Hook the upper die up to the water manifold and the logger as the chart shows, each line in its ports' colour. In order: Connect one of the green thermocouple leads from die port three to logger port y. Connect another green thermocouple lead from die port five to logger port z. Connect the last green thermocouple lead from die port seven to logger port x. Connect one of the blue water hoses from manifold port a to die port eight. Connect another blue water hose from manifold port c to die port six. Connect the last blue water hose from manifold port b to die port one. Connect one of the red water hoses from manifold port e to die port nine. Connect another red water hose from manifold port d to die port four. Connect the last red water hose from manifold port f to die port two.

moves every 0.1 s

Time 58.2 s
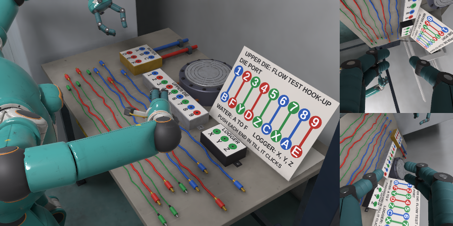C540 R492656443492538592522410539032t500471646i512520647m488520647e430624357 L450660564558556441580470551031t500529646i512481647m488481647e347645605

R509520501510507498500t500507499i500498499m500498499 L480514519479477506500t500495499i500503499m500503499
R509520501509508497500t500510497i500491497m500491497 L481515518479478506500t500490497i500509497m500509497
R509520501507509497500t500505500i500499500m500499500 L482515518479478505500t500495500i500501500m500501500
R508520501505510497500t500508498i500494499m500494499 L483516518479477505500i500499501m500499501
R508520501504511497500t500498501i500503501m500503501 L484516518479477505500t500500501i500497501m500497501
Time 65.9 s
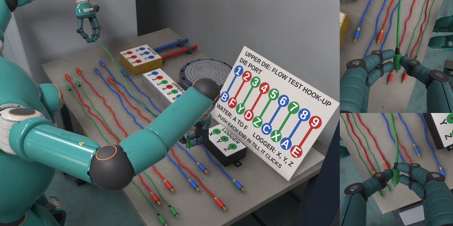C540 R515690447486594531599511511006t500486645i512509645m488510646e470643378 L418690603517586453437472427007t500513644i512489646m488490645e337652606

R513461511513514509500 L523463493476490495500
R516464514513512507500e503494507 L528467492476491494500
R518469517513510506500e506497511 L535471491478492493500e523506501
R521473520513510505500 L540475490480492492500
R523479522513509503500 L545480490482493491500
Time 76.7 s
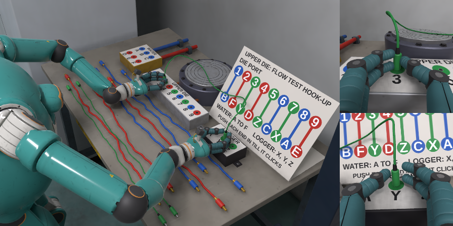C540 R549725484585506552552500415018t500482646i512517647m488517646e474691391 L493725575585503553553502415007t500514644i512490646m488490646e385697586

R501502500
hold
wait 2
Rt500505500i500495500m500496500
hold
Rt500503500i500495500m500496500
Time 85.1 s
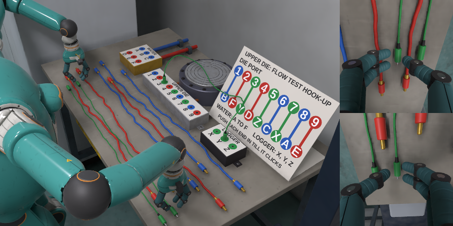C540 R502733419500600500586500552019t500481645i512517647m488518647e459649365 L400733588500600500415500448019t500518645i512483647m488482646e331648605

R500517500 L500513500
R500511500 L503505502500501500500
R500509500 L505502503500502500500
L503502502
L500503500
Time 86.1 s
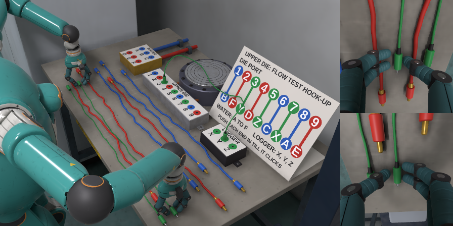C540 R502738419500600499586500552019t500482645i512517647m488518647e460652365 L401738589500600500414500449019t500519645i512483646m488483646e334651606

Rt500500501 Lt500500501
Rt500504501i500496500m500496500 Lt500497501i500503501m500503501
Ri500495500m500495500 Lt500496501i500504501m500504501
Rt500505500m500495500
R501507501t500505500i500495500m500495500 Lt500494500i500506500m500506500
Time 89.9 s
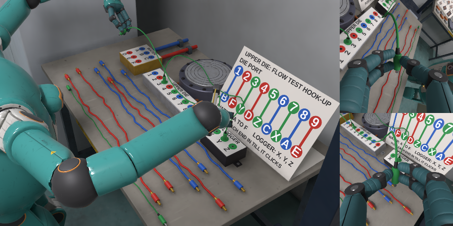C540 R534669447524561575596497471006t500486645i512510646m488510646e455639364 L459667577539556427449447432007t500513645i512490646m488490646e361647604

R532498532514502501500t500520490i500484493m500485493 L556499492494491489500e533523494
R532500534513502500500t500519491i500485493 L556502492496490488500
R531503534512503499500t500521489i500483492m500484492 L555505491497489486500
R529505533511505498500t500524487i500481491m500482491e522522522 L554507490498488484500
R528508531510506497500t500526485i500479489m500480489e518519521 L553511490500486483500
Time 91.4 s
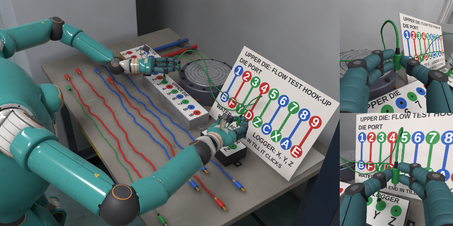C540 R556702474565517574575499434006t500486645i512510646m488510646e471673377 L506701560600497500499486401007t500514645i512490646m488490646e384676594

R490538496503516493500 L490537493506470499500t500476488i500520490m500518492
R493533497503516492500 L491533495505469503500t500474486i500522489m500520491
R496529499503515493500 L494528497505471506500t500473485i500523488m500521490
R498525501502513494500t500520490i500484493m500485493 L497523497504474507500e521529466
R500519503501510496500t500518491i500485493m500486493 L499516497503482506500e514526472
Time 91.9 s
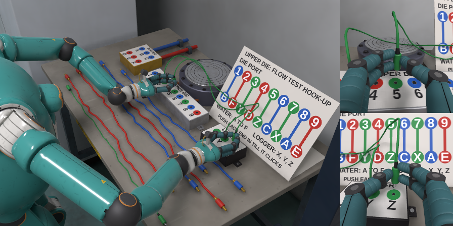C540 R554718472583505555555493417006t500487645i512510646m488510646e471685381 L502716558588502547547498412007t500514645i512490646m488490646e396692580

R500514504500506498500 L500512497501490504500e507519481
R500508504 L501506499500495502500e503510490
hold
hold
hold
R501503501499500499500 L501504501
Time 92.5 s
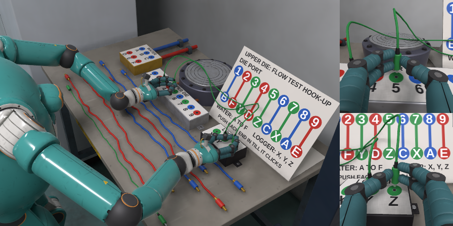C540 R554721473585504552552493415006t500486645i512510646m488510646e471689384 L502718558585504553553500415007t500514645i512490646m488490646e398697575

R501505502497500498500 L502507502501500501500e498508497
R501506502 L502508501e496511496
R501505501 L501505500501501500500e496510497
R500505500 L500505500e496509497
R500507500 L500506500e496510496
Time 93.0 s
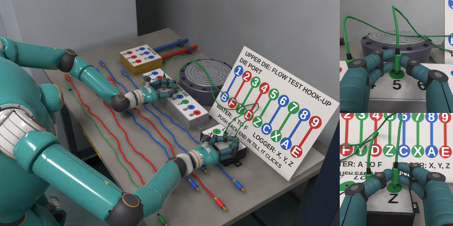C540 R554724474585504552552489415006t500486645i512510646m488509645e471691385 L503722558585504552552501415007t500514645i512490646m488490646e396701573

R500507500 L500506500e497510496
R500509500t500520490m500486494 L500509500e497510496
R500511500t500522488i500482491m500484492 L500511500
R500512500t500525486i500480490m500481491 L500511500
R500513500t500526485i500479489 L501511500
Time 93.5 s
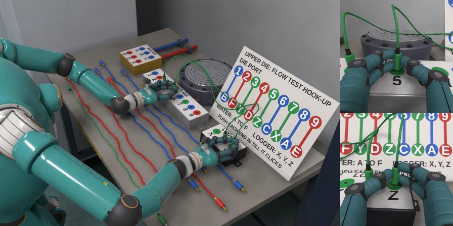C540 R554725474585503552552489415006t500487645i512510646m488509645e471693386 L503724558585503552552501415007t500514645i512490646m488490646e395705571

L501511501
R501511500m500480490 L501508501
hold
hold
R500504500t500513494i500489495m500490496
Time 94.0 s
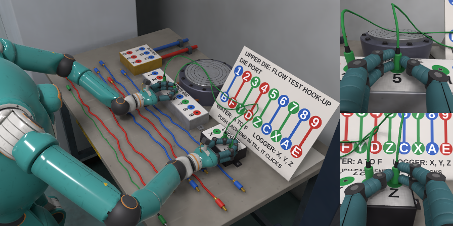C540 R554726474585503552552489415005t500487644i512510646m488509645e470694387 L503724558585503552552501415007t500514645i512490646m488490646e395705571

R500501500t500499500i500499500m500499500
R500500500t500498500i500501500m500501500 Lt500472484i500522489m500521489
Rt500498500i500502500m500502500
R502498501
R502497501
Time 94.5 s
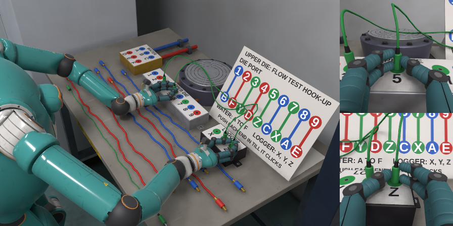C540 R554726474585504552552489415011t500484645i512512646m488512646e471693386 L503724558585503552552501415007t500513645i512490646m488490646e395705571

R502496501i500501500
R502498501
hold
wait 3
R502501501
hold
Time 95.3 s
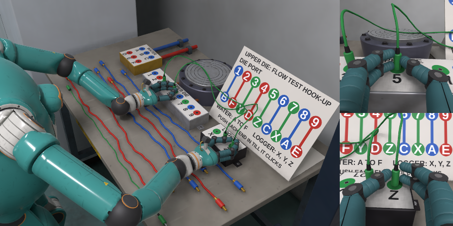C540 R554725474585504552552489415011t500484645i512513646m488512646e471692386 L503724558585503552552501415007t500513645i512490646m488490646e395705571

R502501501
hold
Rt500500499
hold
Rt500499501i500496501m500497501
Rt500498501
Rt500498501m500496500
Ri500494500m500501500
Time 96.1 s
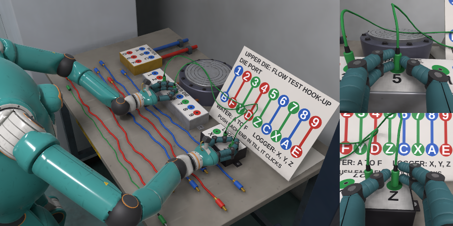C540 R554725474585504552552489415011t500482645i512510647m488511647e471692386 L503724558585503552552501415007t500513645i512490646m488490646e395705571

Rt500499500i500494499
Rt500510496i500492496m500491496
Rt500521491i500485492m500482492
Rt500529485i500480488m500477488
R501503501
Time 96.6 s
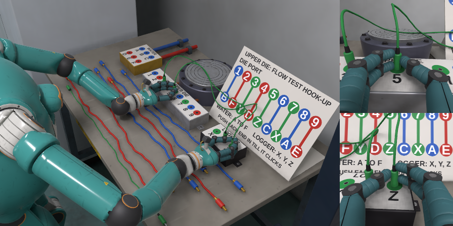C540 R554725474585504552552489415006t500484644i512506646m488508646e471693386 L503724558585503552552501415007t500513645i512490646m488490646e395705571

R501505500
R501508500
R501510500
R501511500
R501512500
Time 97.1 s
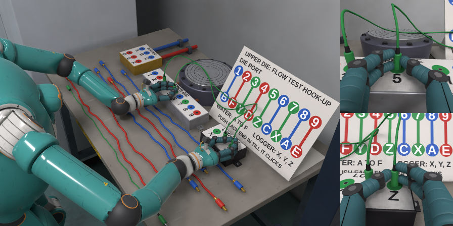C540 R554725474585503552552489415006t500485644i512506646m488508646e471694387 L503724558585503552552501415007t500514645i512490646m488490646e395705571

R501513500
hold
hold
R501506500 L501502500
R501499500 L500498500
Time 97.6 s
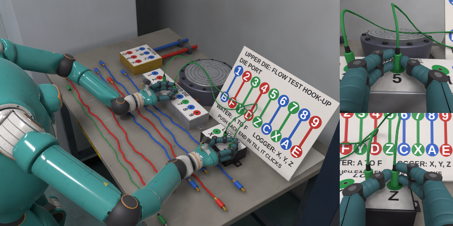C540 R554725474585503552552490415006t500485644i512506646m488508646e471694387 L503724558585503552552501415007t500513645i512490646m488490646e395705571

R501498500 L500497500
R501499500
R501502500 L500501500
R501505501 L500504500
R501506500 L500505500
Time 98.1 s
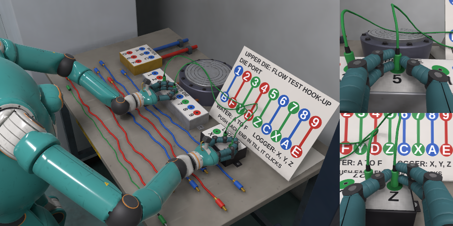C540 R555725474585504552552489415006t500485644i512506646m488508646e471693386 L503724558585503552552501415007t500513645i512490646m488490646e395705572

R501506500
Lt500477489i500518492m500517492
Lt500479489i500517492m500516492
Rm500479490 L500504500t500483492i500514494m500513494
R501503500t500520491i500487493m500486493 L500502500t500494497i500505498m500505498
R500500500t500507497i500501498m500499498 L499499500t500501500i500499500m500499500
R497499498t500498501i500510501m500508501 L495495497t500502500i500498500m500498500
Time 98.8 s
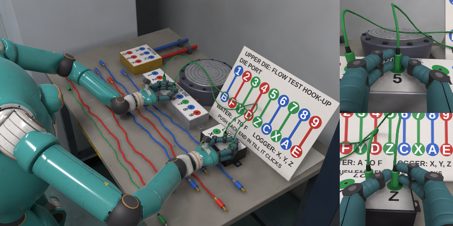C540 R554725474585504552552490416008t500485644i512509646m488510646e471693386 L503724558585504552552501415010t500516645i512489647m488489646e394705572

R492498494t500496502i500511501m500509501 L490491494t500502500i500497500m500497500
R487496490i500510501m500508501 L483489492t500503500i500496500m500496500e494497507
R483497488t500497501i500505501 L477488491t500502500i500495500m500495500e492497510
R481496485t500499500i500501500m500501500 L470486492500501499500m500496500e486499514
R479496483498498502500 L465486496500503499500i500497500m500497500e479499520
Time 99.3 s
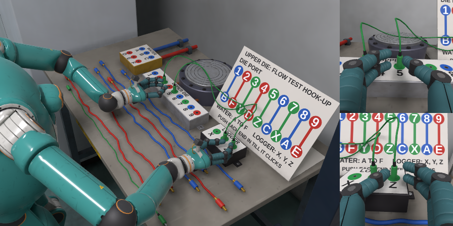C540 R546723468585505553553489416020t500481646i512518647m488518647e468689379 L491717554586504551551501414017t500518645i512484647m488484646e390704577

R478493482494494503500 L461485499500508499500e470493528
R478495481489491505500 L459487502501514499500t500501500e461486536
R479496479484487506500 L458490505502519500500
R479497478480484507500 L458492507502523503500
R478495477478482508500 L458492509503525505500
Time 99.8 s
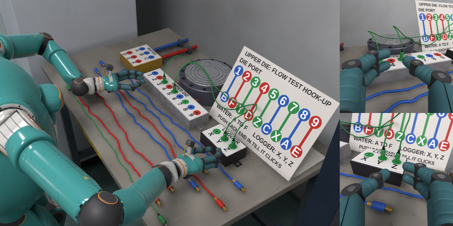C540 R536720459573525564568478431020t500481646i512518647m488518647e463667366 L471711555596504526526503404019t500519645i512483647m488483646e367695596

R478495476477481508500 L457495511505526507500
R479495475478481509500 L457497514505525511500
R479494474479481509500 L457498516506524514500
R480494472480482509500 L457498516507523516500
R481494471481482508500 L456499517507522519500
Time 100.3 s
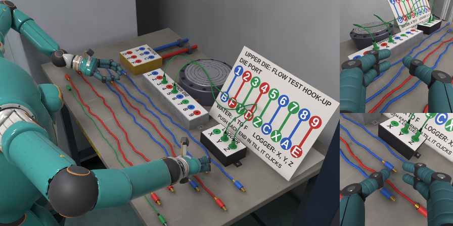C540 R522716444540564566592472472020t500481646i512518647m488518647e454642362 L445709562595527482477514404019t500519645i512482647m488483646e334664606

R481494472481482508500 L455499518507521520500
R480495473481482508500 L455499518507520521500
R480497472481483507500 L454501518508519522500
R481498472481483505500 L455501518509519523500
R481500473481483504500 L455503518511518524500
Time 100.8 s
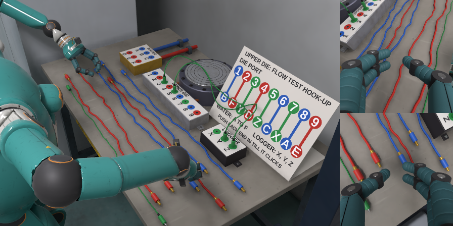C540 R510714429512587548598481511020t500481646i512518647m488518647e449634361 L421710570566563459441511420019t500519645i512482647m488483646e315642599

R481501473480484503500 L456504518513517524500
R482503473480485502500 L457506518516515525500
R482504474480485502500 L459507518519514526500
R483505477482486501500 L463508517521512525500
R485505480483487499500 L469508515522511522500
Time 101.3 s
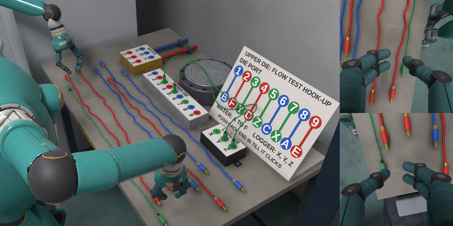C540 R499716415499599517591494541020t500481646i512518647m488518647e447631362 L398714579522594474420502440019t500519645i512482647m488483646e312638597

R488504484485489498500 L475507512521509519500
R490504487488491498500 L480506509519507516500
R492504491492494499500 L487505505515504511500
R494503494495497499500 L492504502511501506500
R496502497 L496503500506500503500
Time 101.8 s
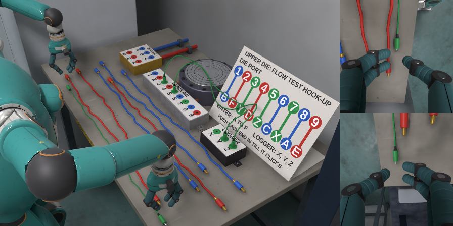C540 R495718410500600500585500553020t500481646i512518647m488518647e446630362 L389717582501600500415500448019t500519645i512482647m488483646e318640600

hold
hold
hold
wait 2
R499499500
hold
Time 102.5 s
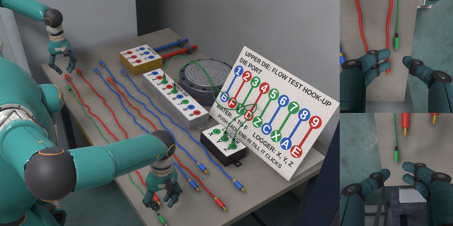C540 R494718409500600500585500552020t500481646i512518647m488518647e446629362 L389717582500600500415500448019t500519645i512482647m488483646e319640600

hold
hold
R499511502 L501511498
R498521504 L501521495
R497525505 L502526494
R498524505 L502526495
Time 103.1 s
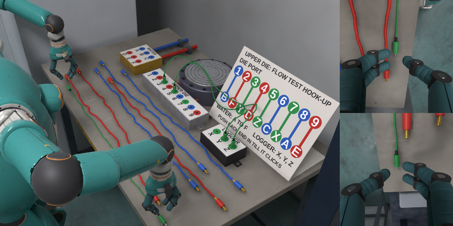C540 R494724411500600500585500552020t500481646i512518647m488518647e449633362 L390724581500600500415500448019t500519645i512482647m488483646e321643602

R499527504 L501528497
R499528501 L500528499
R500523500 L500521500
R500516501 L499512499
R499511501 L498505498500499499500
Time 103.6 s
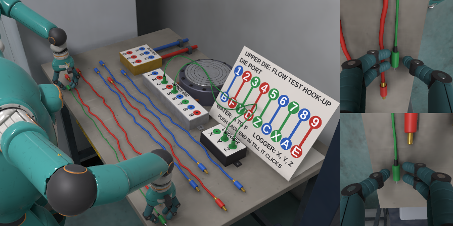C540 R493737412500600500585500552020t500481646i512518647m488518647e453641362 L390736580500600500415500447019t500519645i512482647m488483646e325649604

R500508500 L496502497
R500506499 L497501499500499500500
hold
L501504500
Rt500500501 L501506499
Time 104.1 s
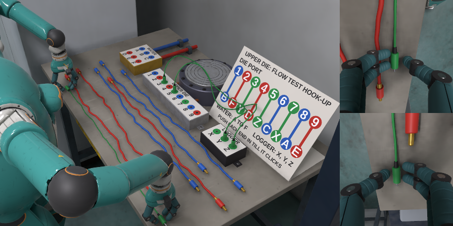C540 R493738412500600499585500552019t500481645i512518647m488518646e454642362 L388738579500600500416500446019t500519645i512482647m488483646e324649604

L501505499
Rt500501501
Ri500499500 Lt500499500i500501500m500501500
R501506500t500500501 Lt500495499i500504499m500504499
R501506500501500500500 Lt500492497i500507498m500507498
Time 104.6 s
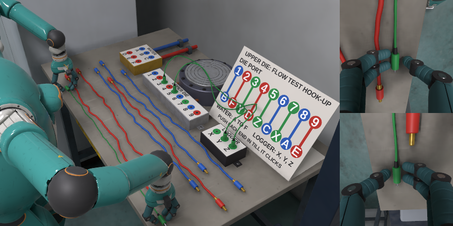C540 R493738411500600499585501552018t500482645i512518647m488518646e454642362 L388738579500600500416500446018t500519645i512483646m488483646e325649604

Lt500491497
Rt500504500i500495500m500495500 Lt500490497i500508498m500508498
Lt500482492i500514495m500514495
Ri500495500 Lt500478488i500518492m500518492
Rt500505500i500495500m500495500 Li500518492
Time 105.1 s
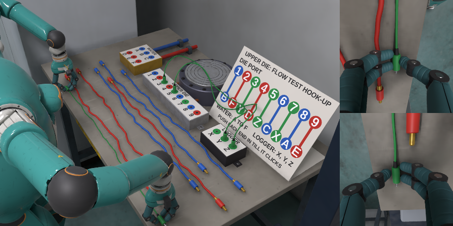C540 R493738411500600499585501552013t500483645i512513647m488514646e454642362 L389738579500600500416501446007t500512643i512488645m488488645e325650604

Ri500495500m500495500 Lt500478488i500519492m500519492
Rt500502500i500495500
Rt500506498i500496498m500496498
Rt500517492i500488494m500489494
Rt500527486i500481490m500482491
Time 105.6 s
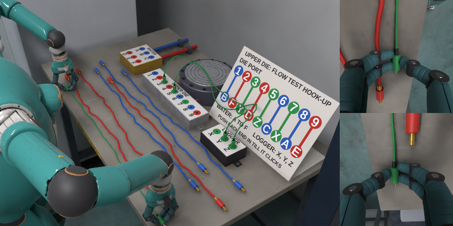C540 R493738411499600499585501552009t500484645i512510646m488510646e454642362 L389738579501600500416501446007t500512643i512488645m488488645e325650604

Rt500529484i500480489m500481490
Rt500527486i500480490
hold
hold
R501496501 L501494500
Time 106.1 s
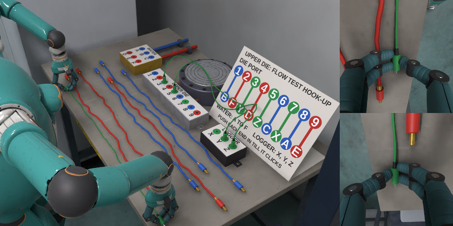C540 R493738411500600500585501552006t500486644i512509646m488509645e454642362 L389738579500600500416500446007t500512643i512488645m488489645e325650604

R501487502 L503484499
R502474503500501499500t500524488i500482491m500483492 L507473500499500500500
R502465505501503499500t500518492i500486494m500488495 L508466500497498501500t500483492i500515494m500514494
R505458506503508498500 L512460500494494500500t500486494i500513495m500512495
R508454507506513498500 L516456500490489499500
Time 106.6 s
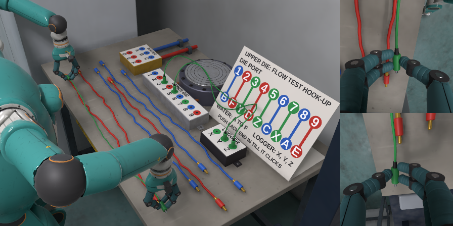C540 R495721414503600503589496545007t500486644i512509646m488510646e449634362 L393721579501600494419497441007t500513643i512488645m488489645e323644603

R510453508509517498500 L518454499486486499500
R512453509511519498500 L518454498484484499500t500482492i500514494m500514494
R513454509513520498500 L519455499482484499500t500479489i500516492m500516492
R513455508514520498500e481487497 L521456499480485498500t500477487i500519491m500518491
R514457509516518499500 L524458498479487498500
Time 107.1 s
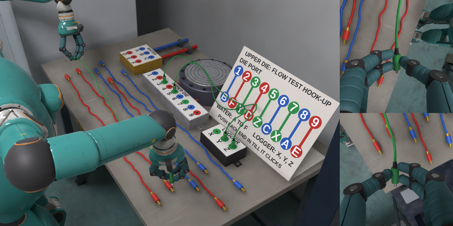C540 R502695420512596523599485509007t500486644i512509646m488510646e439623362 L404696577510593464438477425007t500512643i512488645m488489645e323640601

R515459511517516499500 L527460498478489498500t500477487i500520491m500519491
R517464514518514500500 L532464497478491498500t500479490i500518492m500517493
R519467518520511501500 L537467496479492497500t500477488i500520491m500519492
R521472521521508502500 L542471495481494497500m500519491
R521476524520506503500 L547475493482495497500t500477487
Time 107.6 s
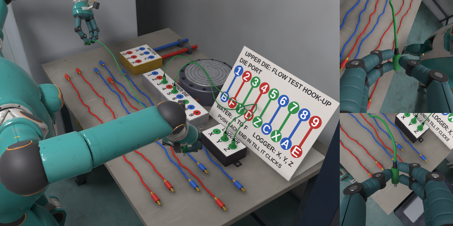C540 R511678428519585550598487484007t500486644i512509646m488510646e437623360 L421678575519574436446454430007t500512644i512488645m488489645e335643605

R522481528520503505500 L551479492484496496500
R524484532520501505500t500520491i500484493m500486494 L553483491486496496500
R525489534519500505500 L555487490489496495500e545509498
R525491536518499505500t500523489i500482491m500484493 L557490489491496494500e545510495
R524494537516498505500t500525486i500480489m500482491 L557493489493496493500e545516493
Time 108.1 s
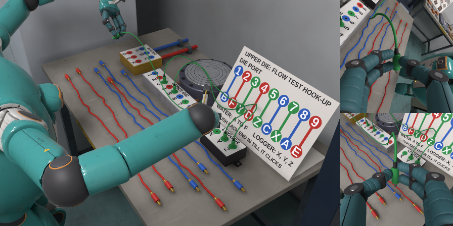C540 R525669447513562578598504480006t500486645i512510646m488510646e452636363 L453668568530554421446442439007t500512643i512488645m488489645e360649605

R524497539514499505500t500522489i500482491m500484493 L558498488494494493500e544520491
R525498541513500504500t500521489 L559499487494493491500e540522488
R525499542512500503500t500518491i500485493m500487494 L558500487495492490500e537520486
R524503542511501502500t500519491i500484493m500486494 L557504487495490488500e532518486
R523504542510503501500t500518491i500485493m500487494 L557505486496489487500e527516486
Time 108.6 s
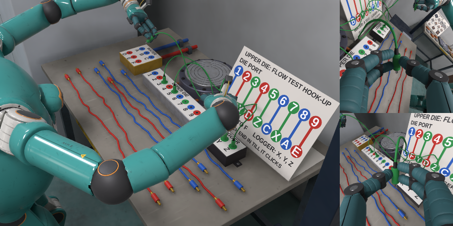C540 R538669469510544589597514483006t500486645i512510646m488510646e470651376 L485667561549539422444445438007t500512643i512488645m488489645e381660598

R521504541509504499500t500521490i500483492m500485493 L556508485498487485500e523518487
R520508540508506498500t500523488i500481490m500483492 L555511484499485483500e520522487
R518511538508508497500t500526486i500479489m500481491 L552514483500483482500e515525487
R515516535508509497500 L549518482501481482500e513528487
R510523530508511496500 L542525481502479482500e508532489
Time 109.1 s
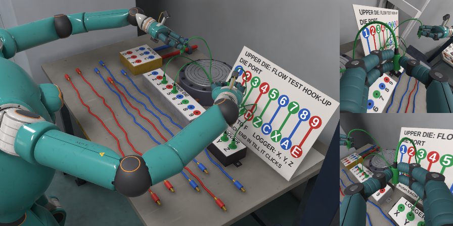C540 R548674488521531593596514474006t500486644i512510646m488510646e478661388 L511673553575521437449458425007t500512643i512488645m488489645e393671590

R505528524507512495500 L533530481504478482500e505530490
R499532516506513495500 L520533481505477482500e500520494
R494536508505514495500t500523488i500480490m500483492 L508535481506477484500
R490538500505515494500t500519491i500484492m500486494 L497538484506478487500
R488536496505515493500t500518492i500485493m500487495 L491535487507478488500e507505492
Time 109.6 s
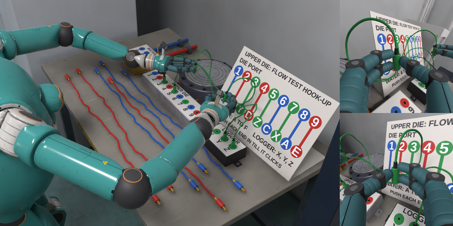C540 R548692495545519587588508453006t500486645i512510646m488510646e477670386 L521690544596500473474478406007t500512643i512488645m488489645e395678586

R487538494505516493500 L488538490507474492500t500481490i500517492m500516493e510517484
R487540494504518493500m500487494 L488540491507470497500t500482491i500516492m500515493
R490537494503520493500 L489536493508468501500t500479489i500518491m500517492
R493534495503520493500 L490533495508467505500t500477488i500520490m500519491
R496529498502519495500 L492528497507468508500e517533457
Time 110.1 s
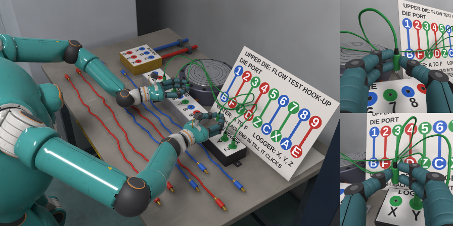C540 R543713491575506566566500425007t500486645i512510646m488510646e476680388 L515711541595497530530495405007t500512644i512488645m488489645e403690572

R498525501500517496500t500521489i500483491m500485493 L494523498506472509500e511535456
R499519503499513498500t500518491i500485493m500487494 L497518499503481508500e506527465
R499512505499508499500 L499511499501490505500e503515477
R499507504 L500506499501495502500t500481490i500517492m500516493e501507488
Lt500485493i500514494m500512495
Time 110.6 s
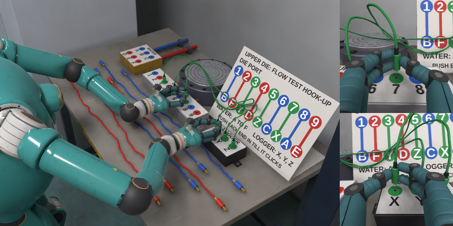C540 R542721492585504553553497415007t500486645i512509646m488510646e477690396 L513718541585504553552503415007t500512644i512488645m488489645e407702557

R500501500
hold
hold
hold
R502503502499500499500 L501504501
R503506503498500498500 L502508502500500501500e497507496
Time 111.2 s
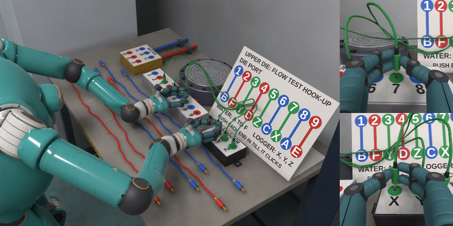C540 R543722493585504553553495415007t500486645i512509646m488510646e477690396 L514719541585504553553503415007t500513644i512488645m488489645e407702556

R502507503 L502508501e496510495
R500505501 L501505500e496509496
R500506500 L500505500e496508496
R500506500 L499506500501500500500e496508496
R500507500 L500507500t500484492m500514494e496508495
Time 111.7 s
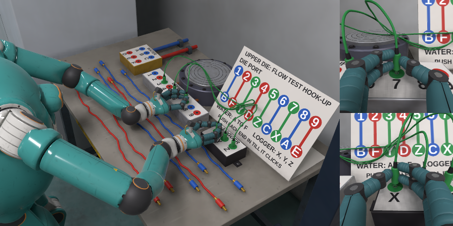C540 R543725493585503553553494415007t500486645i512510646m488509646e476692398 L514722541585504553553504415006t500512644i512489645m488489645e405707554

R500509500 L500509500t500482492i500514494m500515494e496508495
R500510500t500521489i500483492m500485493 L500510500t500480490i500517493m500517493
R500511500t500524487i500481490m500483492 L500512501t500477488i500519491m500519491
R500511500t500526486i500479489m500481491 L501512501t500476487i500520490m500520490
R501511500 L501512501
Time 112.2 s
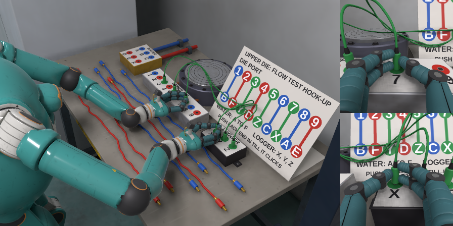C540 R543727493585503552553494415006t500486645i512510646m488509646e476694399 L514724541585503553552504415006t500511644i512489645m488489646e404709552

R501510500 Lt500477487
hold
hold
hold
L501504501t500487494i500510496m500510496
L501500501t500501500i500501500m500501500
